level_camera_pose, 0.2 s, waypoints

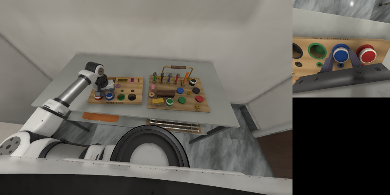R -251 544 383, 0 100 1, -97 0 -25, 45. Base. Head 4 56. Camera 597, 0 83 56, 100 0 0
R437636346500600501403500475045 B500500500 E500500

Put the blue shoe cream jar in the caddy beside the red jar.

R437636346500600501403500475060
